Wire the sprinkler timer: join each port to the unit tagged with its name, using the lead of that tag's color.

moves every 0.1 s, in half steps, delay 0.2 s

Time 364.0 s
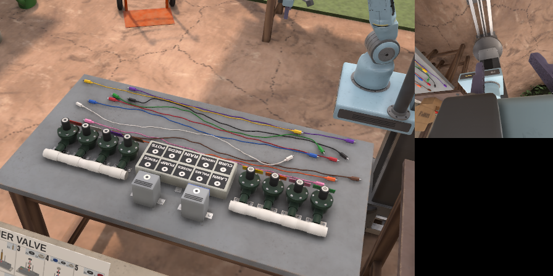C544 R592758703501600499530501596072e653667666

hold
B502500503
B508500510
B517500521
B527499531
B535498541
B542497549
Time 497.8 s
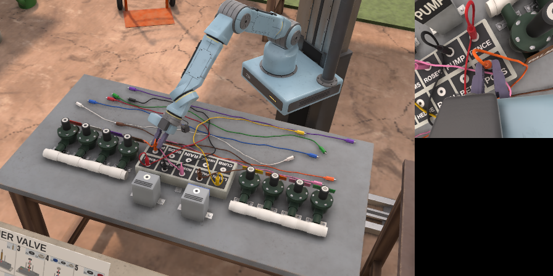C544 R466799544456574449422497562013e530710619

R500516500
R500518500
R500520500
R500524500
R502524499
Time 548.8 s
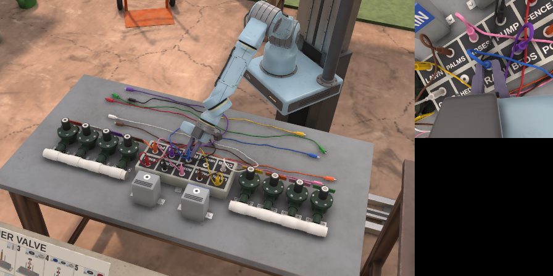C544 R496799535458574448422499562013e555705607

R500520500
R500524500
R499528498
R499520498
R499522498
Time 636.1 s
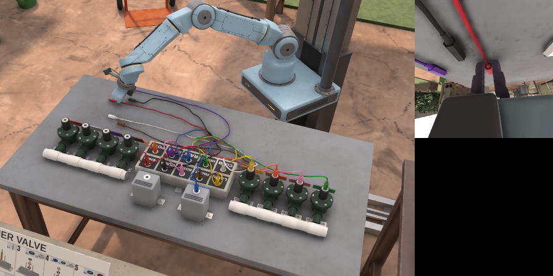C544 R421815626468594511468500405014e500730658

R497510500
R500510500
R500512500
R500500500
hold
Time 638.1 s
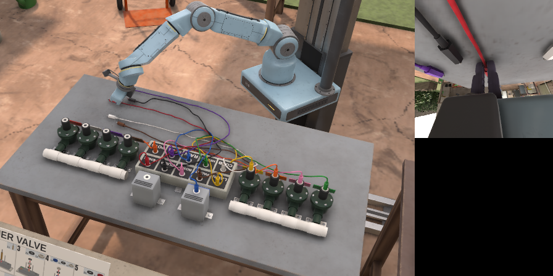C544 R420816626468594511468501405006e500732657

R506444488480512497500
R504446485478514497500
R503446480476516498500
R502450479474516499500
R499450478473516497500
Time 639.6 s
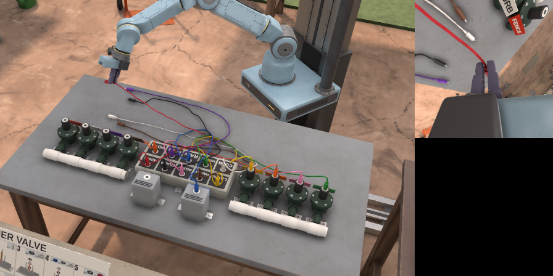C544 R419778609468585458429449451006e504719672

R484470475468520496500
R483476473469520498500
R483476473469520498500
R481480474470518497500
R480482475469518498500
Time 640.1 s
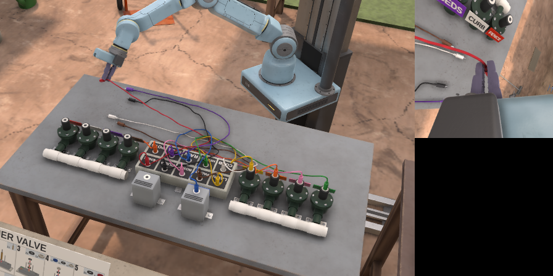C544 R415770602460571442421441482006e503720675

R478484477469520498500
R477486475468520496500
R476488473468520496500
R477492475470520497500
R477494475470520497500
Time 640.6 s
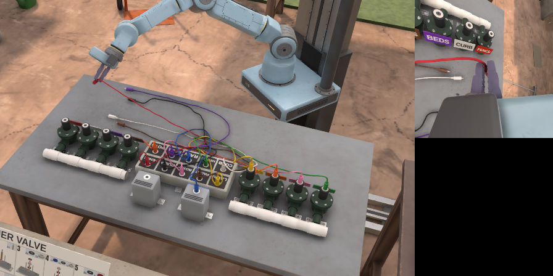C544 R408765595450553432419443514006e500725675

R474494474468520496500
R471498474468520496500
R471498474469520498500
R473500473469520498500
R472502476470520497500
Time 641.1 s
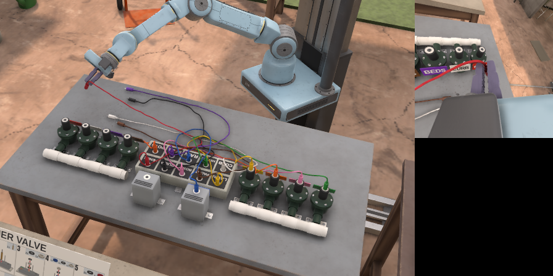C544 R401764588439535429423455545006e496733673

R472504476472518498500
R474504474472518498500
R475506476473518497500
R477508475473518497500
R475512476473516497500
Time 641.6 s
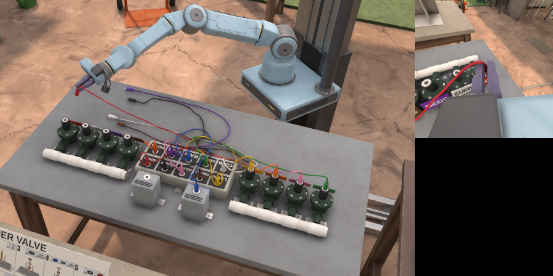C544 R394765581427518434432472568006e493744666

R474516472474516499500
R475522469474516499500
R476528468476516498500
R480534473483512497500
R487538475490508500500
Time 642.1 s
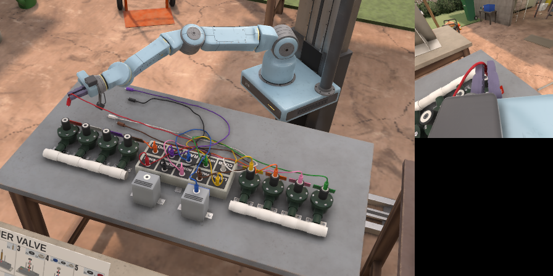C544 R387770574418505443443492582006e492761653

R493524488496504501500
R498508497
hold
hold
hold
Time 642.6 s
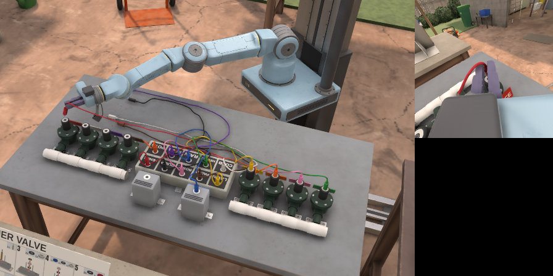C544 R385776571416503446446496584006e495770644

hold
R500500500
hold
R500504500500500497500
R500508497502500496500
R500510497502500496500
R500510497502500496500
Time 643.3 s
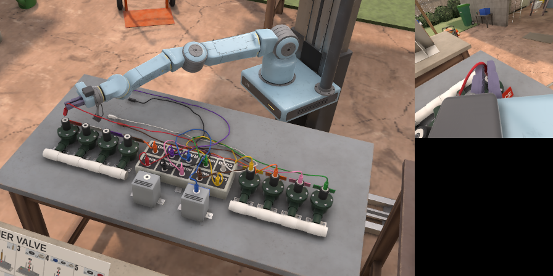C544 R385777570416505446446496584006e495770643

hold
hold
hold
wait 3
R500502497497498502500
R499502498496498505500
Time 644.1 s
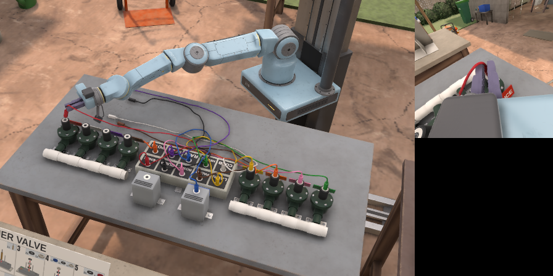C544 R385778570416507446446496584006e496770642

hold
hold
hold
hold
hold
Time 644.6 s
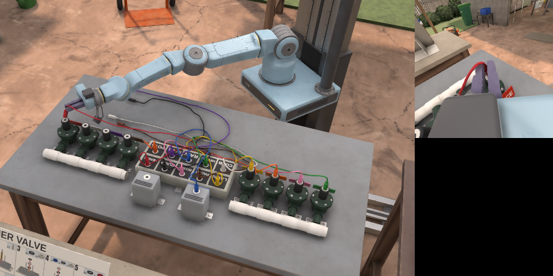C544 R384778570416504445445496584006e496772642

R500504500
R500508500
R500512500
R500512500
R500512500
R497514500
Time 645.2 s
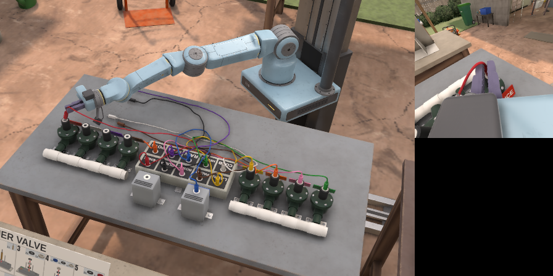C544 R384780570416504445445496584006e496774642

R499516498
R499522498
R497526500500500497500
R497502500500500497500
hold
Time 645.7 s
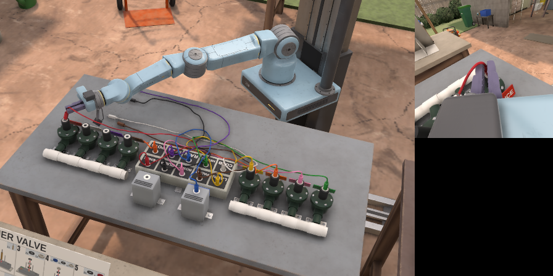C544 R385780570416502446446496584006e496776641

hold
hold
hold
hold
R499504498
R498506497500500497500
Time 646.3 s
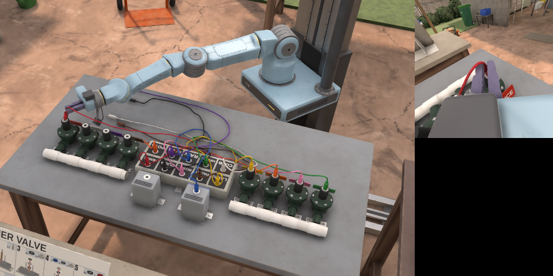C544 R384780570416503445445497584006e496775642

R498512497
R499516498
R499522498
R499526498
R499530498
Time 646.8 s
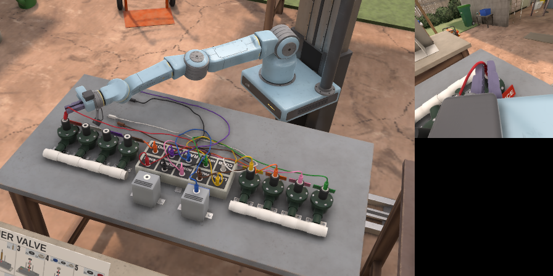C544 R384780570416502446446497584006e497776639

R499534498
R497538500
R496540498
R496544498
R496546498
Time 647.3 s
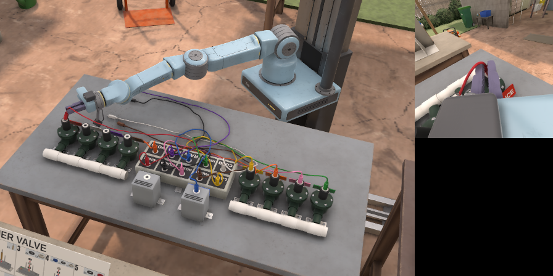C544 R385781570416501446446496584007e496777640

R495508496502500496500
hold
hold
hold
hold
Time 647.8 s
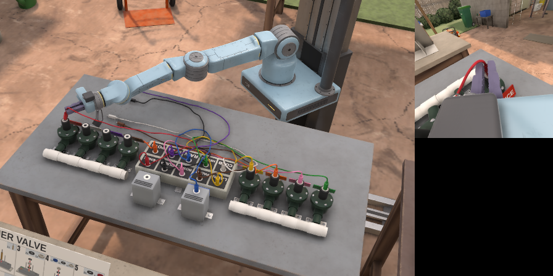C544 R384781570416501446446496584007e497777639

hold
R497506500501500494510
R497506500501500494495
hold
R498506501502500499487
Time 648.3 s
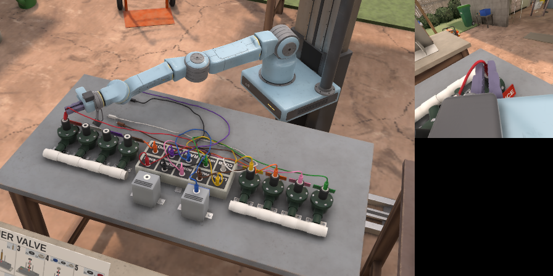C544 R384781570416503446446497584013e499777636

hold
hold
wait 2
R500510500
R500512500
R500518500
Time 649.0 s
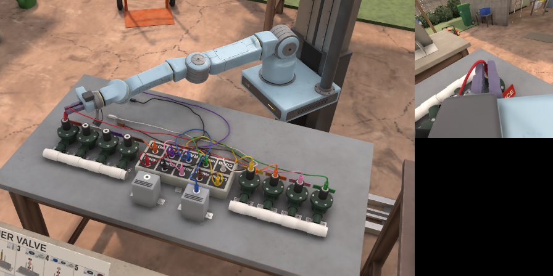C544 R384781570416503446446496584007e499777636

R500522500
R499528498
R499532498
R499536498
R497540500
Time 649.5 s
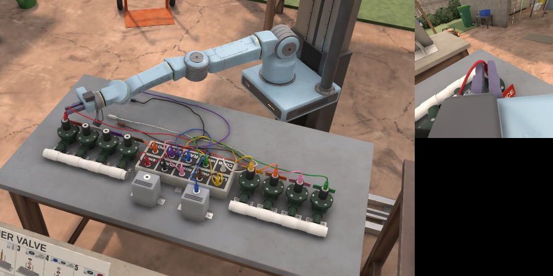C544 R384781570416502446446496584007e497777639

R497546500
R496504498500500500500
hold
hold
hold
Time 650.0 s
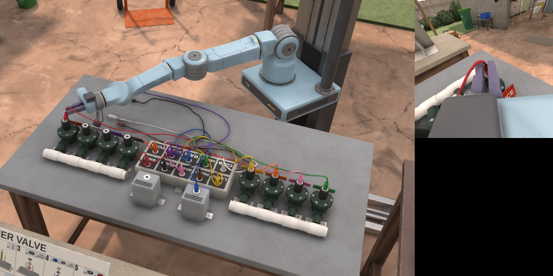C544 R384781570416500446446496584007e497778640

hold
hold
hold
R500500500500500500500
hold
hold
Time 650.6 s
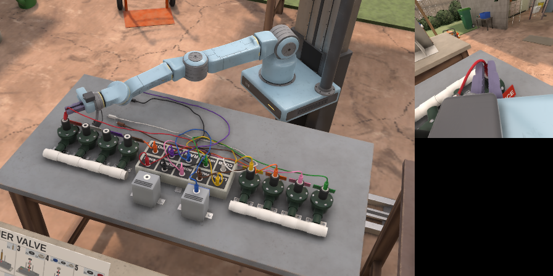C544 R384781570416500446446496584007e497778640

hold
R500500500500500500540
R500500500500500500540
R500500500500500500540
R498502501500500500540
R498502501500500500540
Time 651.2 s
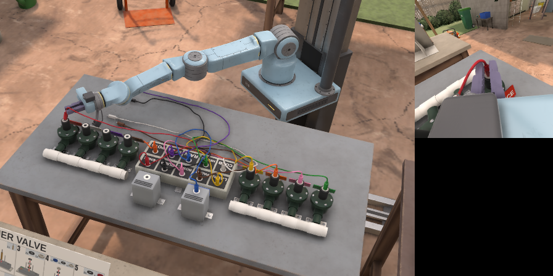C544 R384781570416500446446496584020e497777640

R500502500500500500527
hold
hold
R500502497
R507502492502494496500
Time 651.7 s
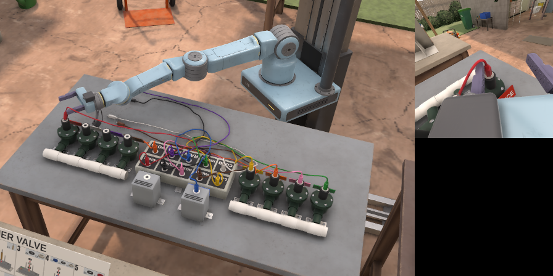C544 R384781570416500446446496584068e497778640

R515504487504486495500
R521504487504480492500
R527502480504474492500
R533498481504470492500
R537500483504470492500
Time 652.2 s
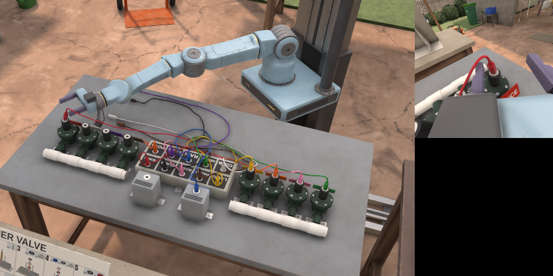C544 R388781567423505437437497577068e494775647

R537496486504472492500
R533496488504476492500
R527498490502482493500
R519498496502486496500
hold
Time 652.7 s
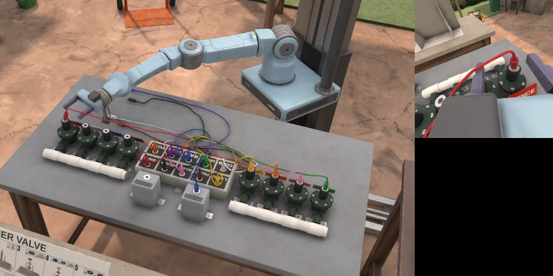C544 R397781563441512420419500559068e491772654

hold
hold
hold
R504498492
R505498486
R503498483
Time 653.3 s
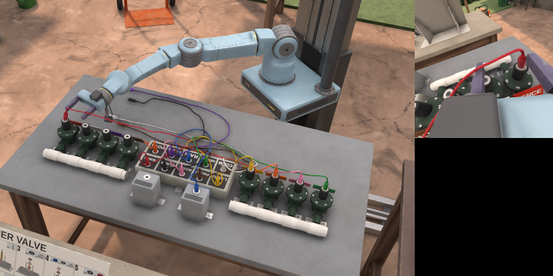C544 R399780562445513417417500555068e491772654

R499500488
R499502491
R499506496
R500508500
R501508502
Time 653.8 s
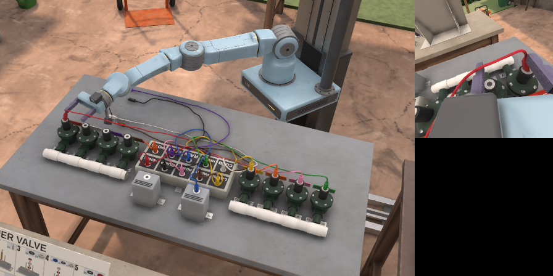C544 R399780559445513417417500555068e493773649

R500510500
hold
hold
hold
R496510501
R494512502
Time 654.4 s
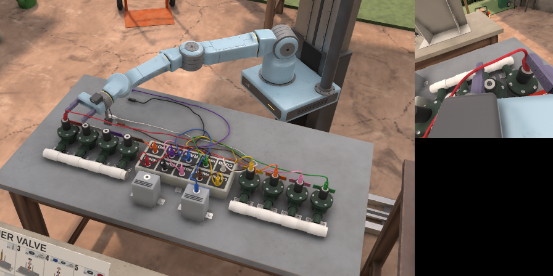C544 R399781559445512418417499556068e492773650

R492514503
R492514503
R492516503
R492518503
R494522502
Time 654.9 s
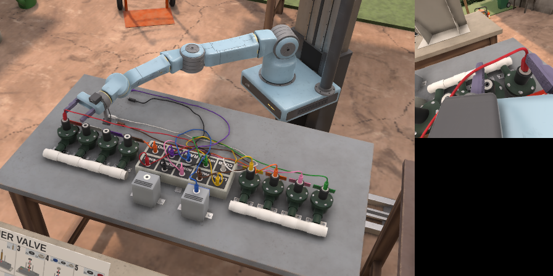C544 R398781560445512418417497556067e494774647

R496524501
R497528500
R499532498
R500530500
R499534498
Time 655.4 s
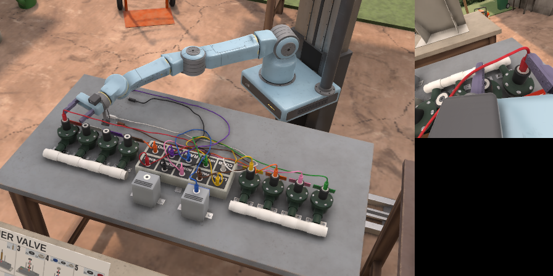C544 R397782560444511418417496556067e494776645

R499538498
R499542498
R496506498500500500500
hold
hold
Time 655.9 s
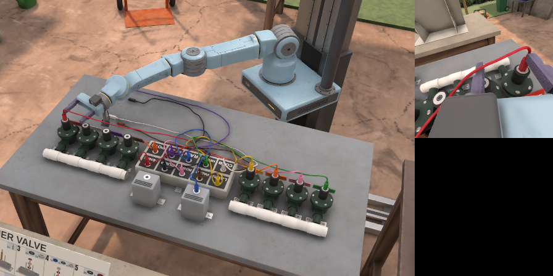C544 R397783560443509418418491556067e494777646

hold
hold
hold
R506500508504500492500
R513500518509500489500
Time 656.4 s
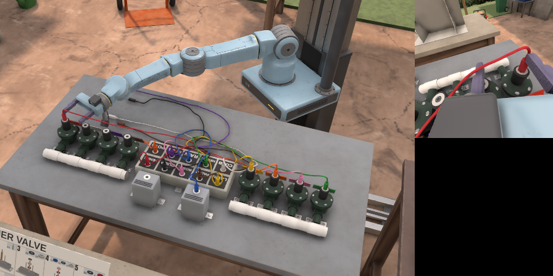C544 R396783560443510418418493556067e494777646

R516502528513500488500
R517504527516498488500
R517500527516498488500
R518496531519500486500
R520488530522500486500
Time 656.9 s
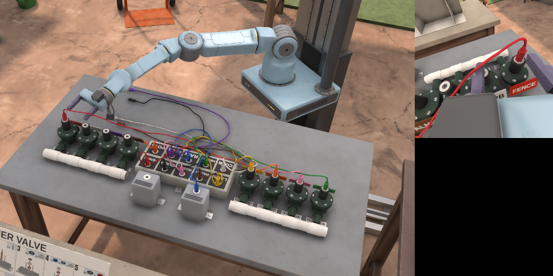C544 R401783566446525420417495555068e490763660

R520478535524500485500
R523470535524500482500
R523462535524500482500
R521460532524500485500
R517464527521500487500
